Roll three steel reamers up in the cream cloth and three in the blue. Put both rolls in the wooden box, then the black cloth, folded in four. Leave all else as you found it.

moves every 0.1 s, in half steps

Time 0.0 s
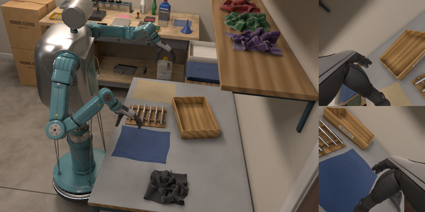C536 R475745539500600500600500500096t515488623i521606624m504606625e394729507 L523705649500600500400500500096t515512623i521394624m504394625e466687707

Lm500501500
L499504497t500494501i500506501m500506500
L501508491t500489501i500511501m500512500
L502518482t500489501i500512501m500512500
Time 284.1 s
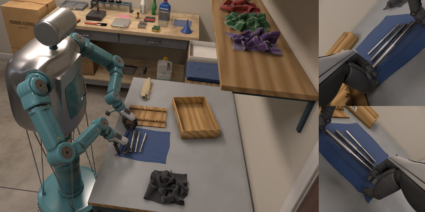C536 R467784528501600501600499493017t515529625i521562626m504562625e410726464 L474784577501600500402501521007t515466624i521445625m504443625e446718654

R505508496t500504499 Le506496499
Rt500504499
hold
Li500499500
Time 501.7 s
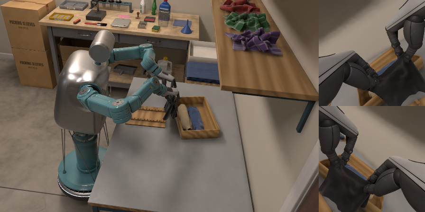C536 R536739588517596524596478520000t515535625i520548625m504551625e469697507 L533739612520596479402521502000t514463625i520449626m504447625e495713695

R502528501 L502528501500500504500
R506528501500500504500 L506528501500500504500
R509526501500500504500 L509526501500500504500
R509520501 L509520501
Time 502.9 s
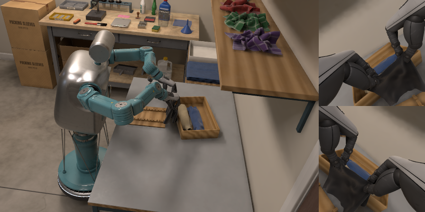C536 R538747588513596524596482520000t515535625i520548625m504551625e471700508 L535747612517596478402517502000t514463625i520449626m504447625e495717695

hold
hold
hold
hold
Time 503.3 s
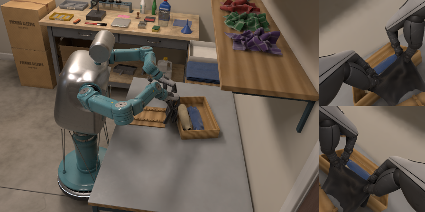C536 R538747588513596524596482520000t515535625i520548625m504551625e471700508 L535747612517596478402517502000t514463625i520449626m504447625e495717695

hold
hold
hold
hold
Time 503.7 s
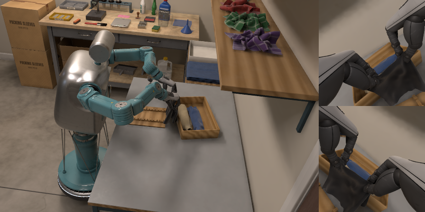C536 R538747588513596524596482520000t515535625i520548625m504551625e471700508 L535747612517596478402517502000t514463625i520449626m504447625e495717695

hold
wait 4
R502502501 L502500501
R507508500 L509508501
R516516501 L515516502
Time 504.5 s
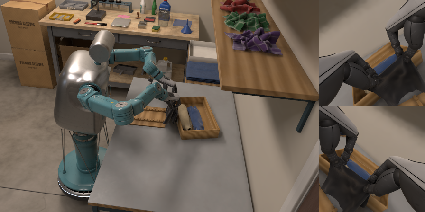C536 R539748588513596524596482520000t515535625i520548625m504551625e472701508 L536748612517596478402517502000t514463625i520449626m504447625e495718695

R524522503 L524524503e500506500
R530524505 L530526505
R531522503 L533522504
R531518503502500501500 L531518503
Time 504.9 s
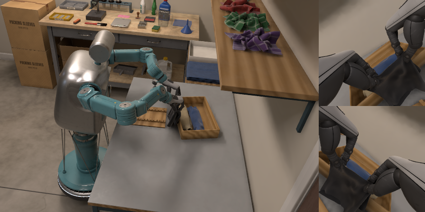C536 R545753589513596524596482520000t515535625i520548625m504551625e475703510 L542753613516596479402517502000t514463625i520449626m504447625e495720695

R531516503e516502517 L531514503
R533512504500500500500 L530512505
R534512502 L533512504
R534512502 L534514502
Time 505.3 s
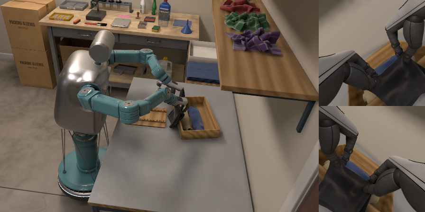C536 R551755589512596524596483520000t515535625i520548625m504551625e478704514 L548755613516596479402517502000t514463625i520449626m504447625e495722695

R536514503 L536514503
R535514505 L536512506500500500500
R537514504500500500500 L536514506499500502500
R537514504499500502500 L537514504
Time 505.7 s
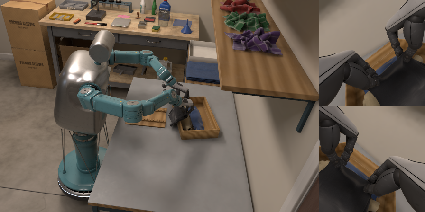C536 R559758590512596524596483520000t515535625i520548625m504551625e482706518 L556758614516596478401516502000t514463625i520449626m504447625e495723693

R538514503 L538514503499500502500e502500485
R537514504 L537514504
R537514504500500500500 L536514503
R536516503501500503500e516508527 L536518506499500502500
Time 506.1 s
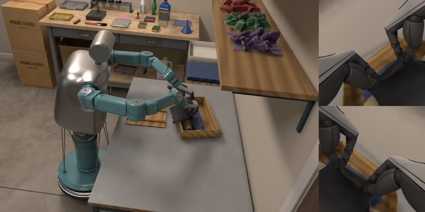C536 R567762591510597523597485520000t515535625i520548625m504551625e486708524 L565762615514597478401515502000t514463625i520449626m504447625e496724690

R536518503e517508529 L537516504
R536518503 L536516503
R534516502500500500500 L533516504500500500500
R531516503 L530518505
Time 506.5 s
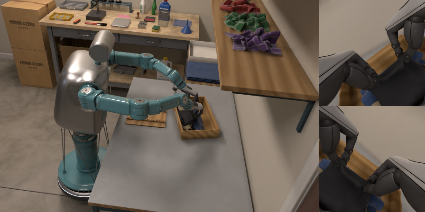C536 R575765592509597524597486520000t515535625i520548625m504551625e490711530 L572765616513597478401514502000t514463625i520449626m504447625e496726685

R528516503499500502500 L528516503501500503500
R524514503 L524514503
R522512502 L522512502
R522512502 L521512501
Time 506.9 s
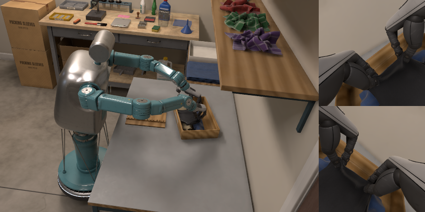C536 R580768592508597523597487521000t515535625i520548625m504551625e492714535 L577768616512597478401513502000t514463625i520449626m504447625e496727681

R521512501500500500500 L520512503
R518512502499500502500 L518512502499500502500
R516510501 L515512502
R516512501 L515512502
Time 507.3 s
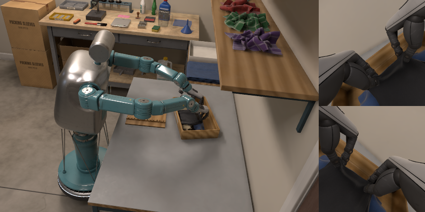C536 R583771593507597523597488521000t515535625i520548625m504551625e494718540 L581770617511597477401512502000t514463625i520449626m504447625e496728676

R515512502500502500500 L515512502502500501500
R515510502501502503500 L515510502501500503500
R512508500 L512508500
R507506500 L507506500
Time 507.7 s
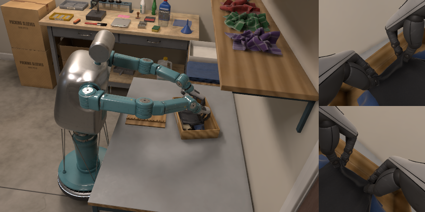C536 R586773593506597523597489520000t515535625i520548625m504551625e495720545 L584773617509597478401510502000t514463625i520449626m504447625e495728671

hold
hold
hold
hold
R504488500500498496500 L504488500500500496500
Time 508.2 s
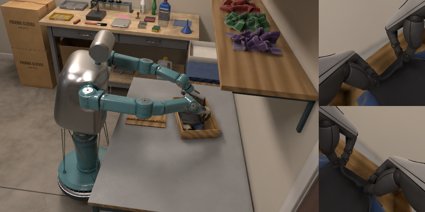C536 R587773593506597523597489520000t515535625i520548625m504551625e495721545 L584773617510597478401510502000t514463625i520449626m504447625e495728670

R509474501501498491500 L511474502501500491500
R515456502501500487500 L515456502502500485500
R520444503502500482500e497470493 L517444503503500480500
R520440503502500478500e497470489 L520440503501500479500
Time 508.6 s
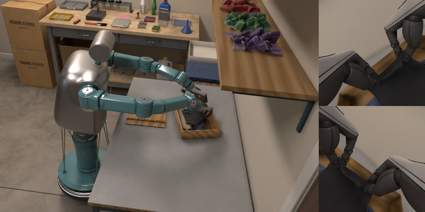C536 R590765593515596524596480520000t515535625i520548625m504551625e495717544 L587765618519596479402520503000t514463625i520449626m504447625e495725673

R518442502503500480500e496476491 L520442503501500479500
R519448500502500482500 L518446502502500482500
R518450502501500484500 L518450502502500485500
R515452502502500485500 L518454502501500487500
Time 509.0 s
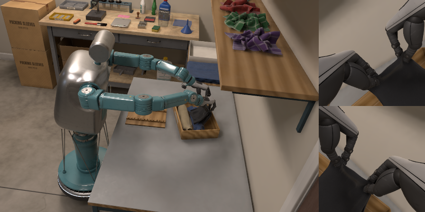C536 R594753594528593525592467520000t515535625i520548625m504551625e494713543 L592753618532593480406533503000t514463625i520449626m504447625e496721674

R516450501502500485500 L517452503502500485500e500476500
R516456501501500487500 L515456502501500487500e500478500
R515462502503500488500 L513462501500500488500
R513472501501500491500 L513472501501500491500
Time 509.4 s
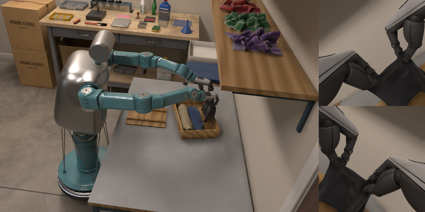C536 R598744594537589527588457519000t515535625i520548625m504551625e494711543 L595744618540589481409542503000t514463625i520449626m504447625e496717673

R512482500500500493500 L511480502501500491500
R509494501500500496500 L509494501
R507506500502500497500 L509506501500500496500
R507512500 L507512500
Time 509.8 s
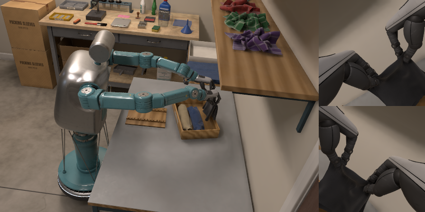C536 R600742595540587527587454519000t515535625i520548625m504551625e495711545 L597742619544588481411546503000t514463625i520449626m504447625e496717672

R506512501499500497500 L504514500
R503512502 L503510502
R502510501 L503508502
R503506499 L503506499
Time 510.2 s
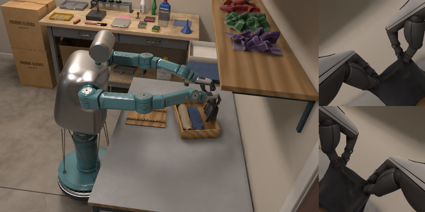C536 R601744595541587527586453519000t515535625i520548625m504551625e495713546 L598744619545587481411546504000t514463625i520449626m504447625e495718671

hold
hold
hold
hold
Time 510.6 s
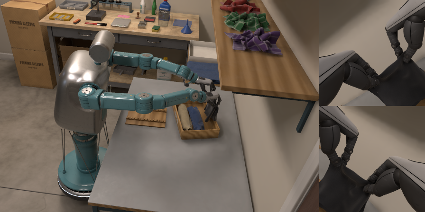C536 R601744595541587527586453520000t515535625i520548625m504551625e495713546 L599744619545587481411546503000t514463625i520449626m504447625e495719670

hold
R499498497
hold
hold
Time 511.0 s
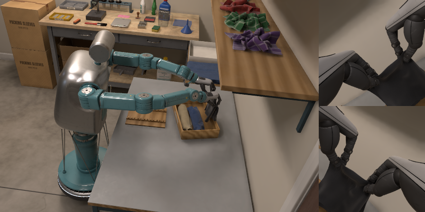C536 R601744594541587527586453519000t515535625i520548625m504551625e495713546 L598744619545587481411546503000t514463625i520449626m504447625e495719670

hold
hold
hold
hold
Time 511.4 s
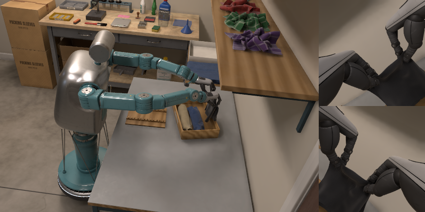C536 R601744594541587527586453519000t515535625i520548625m504551625e495713546 L599744619545587481411546503000t514463625i520449626m504447625e495719670

hold
hold
hold
hold
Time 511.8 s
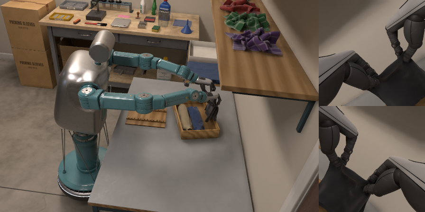C536 R601744594541587527586453519000t515535625i520548625m504551625e495713546 L599744619545587481411546503000t514463625i520449626m504447625e495719670

R496508500 L494506501
R489516498501500503500 L488514500501500503500
R482520498500500504500 L484520499500500504500
R479520496499500506500 L478520498499500506500
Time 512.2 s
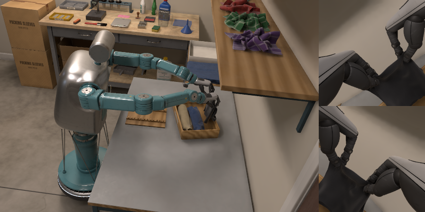C536 R599747594540588527587454519000t515535625i520548625m504551625e495713543 L596747618543588481411545503000t514463625i520449626m504447625e496720673

R474514496499500506500e493484477 L473516498499500506500
R471510498500500507500 L472510499501500506500
R467506496500500507500 L469506497500500507500
R465506495499500506500 L465504495500500507500
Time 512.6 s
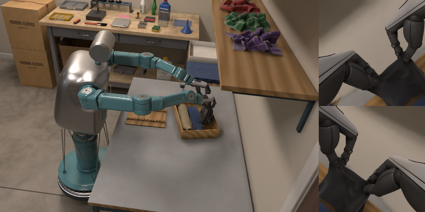C536 R593750594536590526589459519000t515535625i520548625m504551625e493710538 L590749618540590481409541503000t514463625i520449626m504447625e496721679

R463506496499500506500 L464506497499500506500e500494526
R463508496500500507500 L464508497499500506500
R465512495500500507500 L466512498500500507500
R467518496499500509500 L467518496500500507500
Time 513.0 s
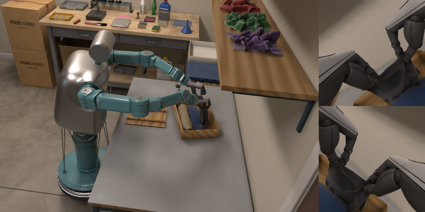C536 R585751593532591526591463519000t515535625i520548625m504551625e490708532 L582751617536591480407537503000t514463625i520449626m504447625e496721684

R469522497497500508500 L469522497500500507500
R467524496499500506500 L469526497500500507500
R467528496500500507500 L469526497499500506500
R470528495500500507500 L469528497499500506500
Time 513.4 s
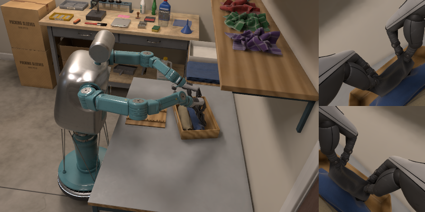C536 R578756592527593525593467519000t515535625i520548625m504551625e488710527 L576756616532593480406533503000t514463625i520449626m504447625e496723688

R472528497499500506500 L471528498500500507500
R472528497499500506500 L472528497500500507500
R472528497e492502486 L472526497499500506500
R473528498500498504500e492504486 L473528498500500504500
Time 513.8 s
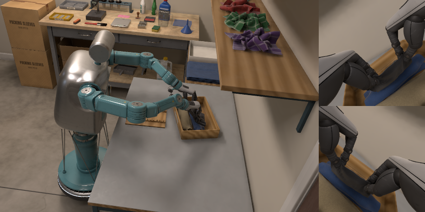C536 R572763591524594525594471519000t515535625i520548625m504551625e487711524 L569762615527594479404528502000t514463625i520449626m504447625e495726690

R476526497500498504500e495504490 L475526499500500504500
R478524498499500506500e495508490 L478524498500500504500
R478522498e495510490 L480522497500502504500
R480522497500500504500 L482522498500500504500
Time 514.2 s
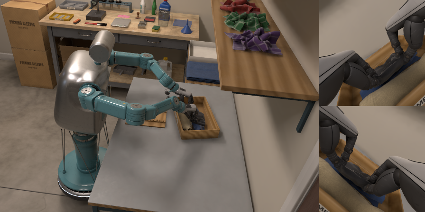C536 R567768591521595524595474520000t515535625i520548625m504551625e485713521 L564768615524595479403526502000t514463625i520449626m504447625e495729692

R483518497500500504500 L482520498500500504500
R485516498500500504500 L484518499500500504500
R488514500 L488514500e501498503
R492510497501500503500 L493510500501500503500e500496500
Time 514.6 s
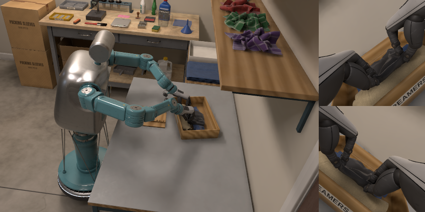C536 R563771590518595524595477520000t515535625i520548625m504551625e485714520 L561772615522595479403523502000t514463625i520449626m504447625e495730692

R497506498
hold
hold
L500500500
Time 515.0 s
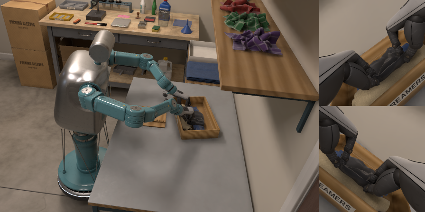C536 R563772590517595525595477520000t515535625i520548625m504551625e485715520 L560772615521595479403522502000t514463625i520449626m504447625e495730692

hold
R500498500499500502500t502516494i500493497m500499498 L500500500499500502500t502486495i500508497m500501499
R498498499498500503500t501504497i501506500m500507499 L500498500500500504500t501498498i501494501m500494500
R498496499499500506500t500495499i501514501m500512500 L498498499499500506500t501507499i501488499m500489500
R497496501499500509500t500493500i500516501m500512501 L497496498499500509500t500509500i500486500m500490501
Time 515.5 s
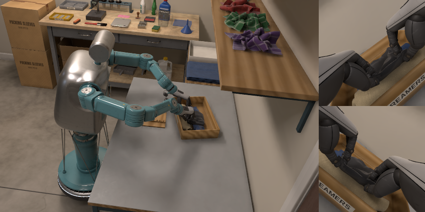C536 R563772590515596524596480520006t516536624i521555625m504558624e485713520 L560772615519596478402520502006t515463624i521444626m504441625e495730692

R497496501499500509500t500492501i500511500 L496496500499502509500i500490499
R497496501499500509500t500497500i500504499m500502500 L497494501499502509500t500503500i500496500m500498500
R497494501498500511500i500500499 L497494501499500509500
R496494500498500511500i500499500 L497492498498500511500i500501500
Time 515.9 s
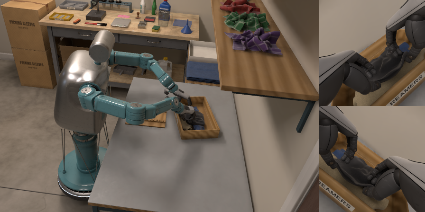C536 R562771590508597523597487520020t515529624i521565625m504565625e485711522 L559771615512597478401513502020t515471624i521435625m504435625e495729692

R494492499499500509500 L495490497498500511500
R493490500499500509500 L494490499499500509500
R493486500500498507500 L491490499
R491486499 L490486501500500504500
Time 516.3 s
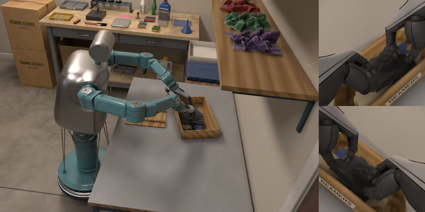C536 R560769590503597522598493520020t515529624i521564625m504564625e485709522 L558769614506597477400507502020t515470624i521436625m504435625e495727691

R489484498501500503500e495480497 L488482500
R487480499e495480497 L488480500
R487474499 L487476499
R485470498499500497500 L485470498501500498500
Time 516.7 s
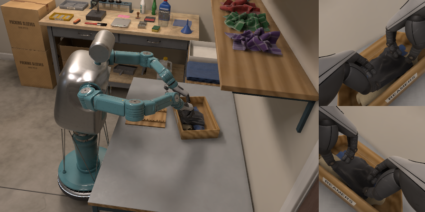C536 R558765590501597523598494521020t515529624i521564625m504564625e484706521 L555764614505597477400506502020t515470624i521436625m504435625e495725692

R485468498 L485468498
R485466498499500497500 L485466498500500496500
R487472499499500497500 L487472499
R491480499 L491480499
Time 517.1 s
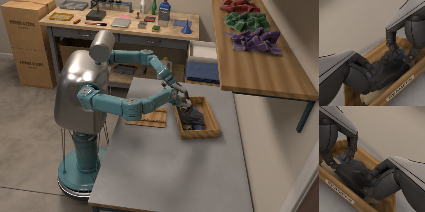C536 R554758589504597522598492520020t515529624i521564625m504564625e481703518 L552758614507597477400508502020t515470624i521436625m504435625e495722693

R497490501501500498500 L497490501501500498500e502488501
Le501490503
R500500500 L500500500
hold
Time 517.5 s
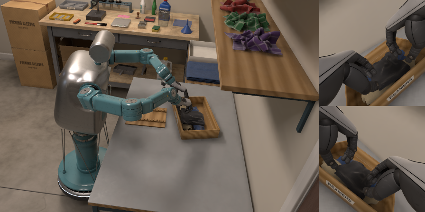C536 R554757589504597523598491520020t515529624i521564625m504564625e481703518 L552757614508597478400509502020t515470624i521436625m504435625e495721693

hold
hold
R494492494t500494500i500506500m500506500 L495492509t500507500i500494500m500494500
R486482489499502497500t500488500i500512500m500512500 L487482518503498499500t500512500i500488500m500488500
